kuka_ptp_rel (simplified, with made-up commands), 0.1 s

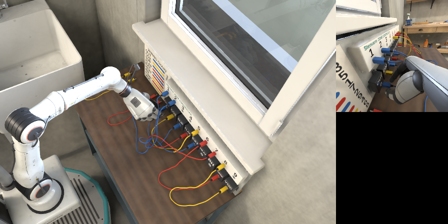R joints -18 10 101 -77 75 128, 699 11 71, 62 -4 -78, -7 -100 0, 11, tips 21 44 177, 22 91 178, 9 61 105, -14 57 94, -30 55 85. Torso joints 179. Base. Camera 226 -631 1248, 35 43 -83, 83 -56 7

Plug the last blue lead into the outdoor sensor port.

PTP_REL {A1 -0.16, A2 -0.58, A3 1.17, A4 -0.55, A5 -0.61, A6 1.23}
GRIP(10.3)
